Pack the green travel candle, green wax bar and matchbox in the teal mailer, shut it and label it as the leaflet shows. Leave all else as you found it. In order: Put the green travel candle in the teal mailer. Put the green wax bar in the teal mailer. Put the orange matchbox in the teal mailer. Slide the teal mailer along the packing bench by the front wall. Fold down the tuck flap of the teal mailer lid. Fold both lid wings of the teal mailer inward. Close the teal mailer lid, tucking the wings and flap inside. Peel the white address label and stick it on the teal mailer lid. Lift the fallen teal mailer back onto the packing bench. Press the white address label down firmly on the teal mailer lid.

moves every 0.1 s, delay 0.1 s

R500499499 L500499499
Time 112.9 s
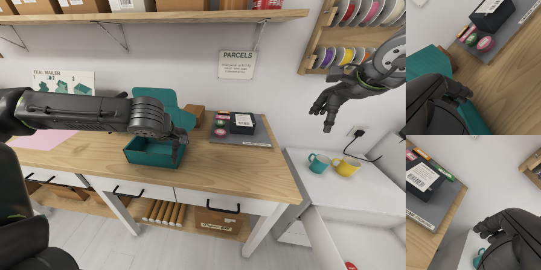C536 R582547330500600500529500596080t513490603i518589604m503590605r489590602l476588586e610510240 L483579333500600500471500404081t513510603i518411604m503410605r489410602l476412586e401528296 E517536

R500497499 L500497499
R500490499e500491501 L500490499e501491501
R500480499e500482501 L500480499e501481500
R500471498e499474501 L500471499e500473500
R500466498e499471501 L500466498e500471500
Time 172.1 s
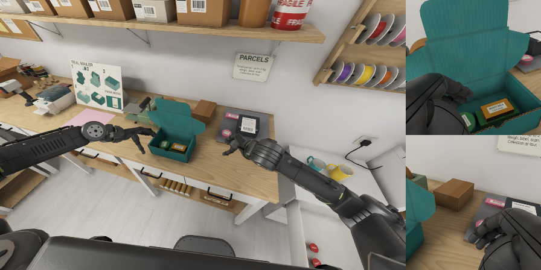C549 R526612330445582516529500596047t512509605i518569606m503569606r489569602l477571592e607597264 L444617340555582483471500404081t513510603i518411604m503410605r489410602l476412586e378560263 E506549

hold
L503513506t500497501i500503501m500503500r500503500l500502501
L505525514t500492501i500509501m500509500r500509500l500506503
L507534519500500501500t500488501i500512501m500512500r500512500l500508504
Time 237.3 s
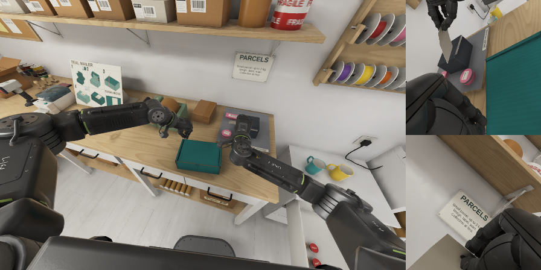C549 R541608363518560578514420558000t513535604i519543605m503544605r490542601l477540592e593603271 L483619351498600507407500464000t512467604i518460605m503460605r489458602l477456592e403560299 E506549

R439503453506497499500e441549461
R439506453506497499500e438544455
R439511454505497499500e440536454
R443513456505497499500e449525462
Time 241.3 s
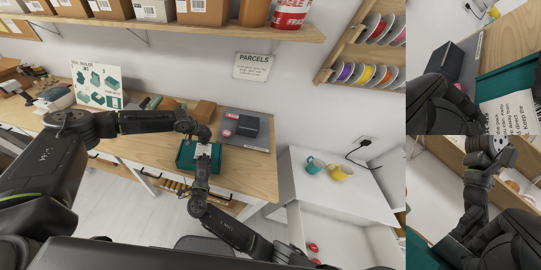C549 R502631329513550586508413550000t512535604i518543605m503544605r490542601l477540592e560628241 L504630350497600506407499464000t512465604i518457605m503459605r489458602l477456592e420564308 E506549

L499510491
L499506486
L498506485
L498507486t501491497i499505498m500502499
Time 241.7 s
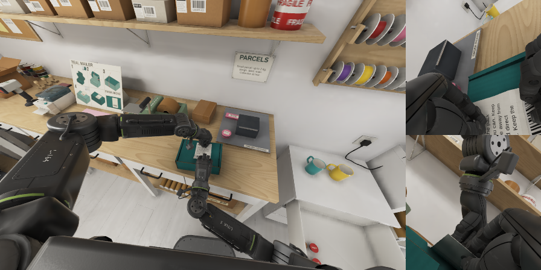C549 R502631329513550586508413549000t513535604i518543605m503544605r490542601l477540592e560628242 L504633348497600507407500464000t512465604i518458605m503459605r489458602l477456592e419566308 E506549

R500498500 Lt503485494i499508497m501503498
R500497500t501508497i499493497 Lt503485494
Rt500503499i500498499m500499500
Rt500499500i500501500m500501500r500501500l500501500
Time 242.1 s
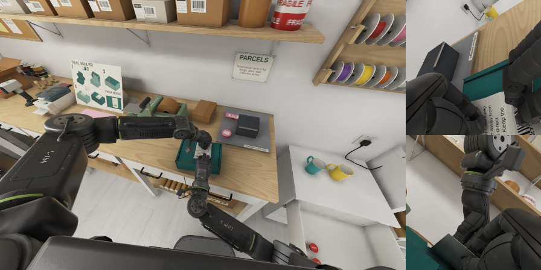C549 R502631330513550586508413549000t513535604i518543605m503544605r490542601l477540592e560628242 L504633346498600507407500464000t511463604i517458605m504459605r489458602l477456592e418567307 E506549

Rt500499500i500501500m500502500r500502500l500502500
Rt500498500i500502500m500502500r500503500l500503500
R501499499t500497500i500503500m500503500r500503500l500503500
Rt500493500i500507500m500506500r500508500l500506500
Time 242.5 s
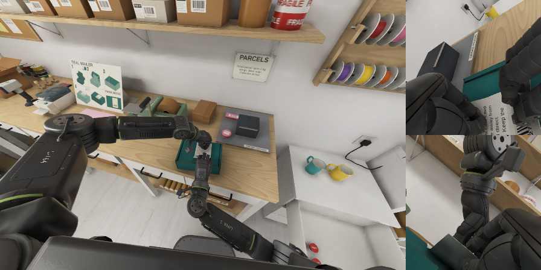C549 R502630330513550586508413550000t512533604i518544605m503545605r490543601l477541592e560628242 L504633346498600507407501464000t511463604i517459605m504459605r489458602l477456592e418567307 E506549

Rt500489500i500509500m500508500r500510501l500513500
Rt500489500m500507500l499510500 Lt502495498i500504498m500502499
Rt500491500l500505500 Lt501498499i500502499m499501500
Rt500494500i500502500l500504500 Lt501498499
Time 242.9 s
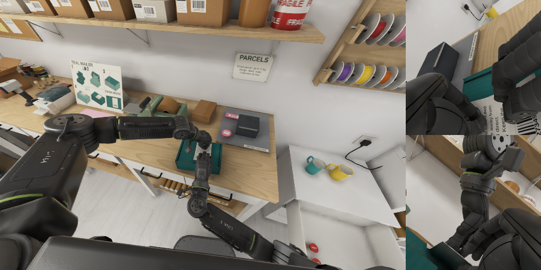C549 R502630329513550586508413549017t513523604i518553605m503553605r490553602l477553592e560628242 L504633346498600507407501464000t511463604i517458605m504459605r489458602l477456592e418567307 E506549

Rr500501500 Lt502492497i500504499m500502499
R500499499 Lt502486494i500507497m500503498
R499498495t500498501 Lt503485494i499508497m501503498
R499496491 Lt503486495
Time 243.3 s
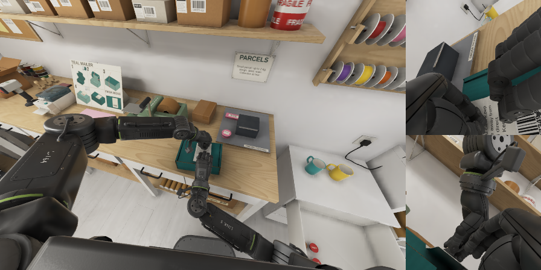C549 R502630330513550586508413549022t513520604i518555605m503555605r490555602l477556592e560628242 L504633346498600507407500464000t511464604i518459605m503459605r489458602l477456592e418567307 E506549

R499494488t500499501
R498492485t499501500
R498492484t499501500
R499492483t499501500 Lt503488495
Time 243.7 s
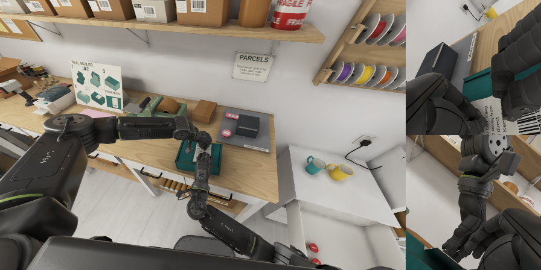C549 R501629327513550586508413549022t513520605i518555605m503555605r490555602l477556592e561628240 L504633345498600507407500464000t511463604i517460605m504459605r489458602l477456592e418567307 E506549

R504490483t499501500 Li499506497
R511487481t499502499
R526482478t499502499e522499476 Lt503487495
R541477476t498500499i500503500m500502500r500503500l500503500e532497468
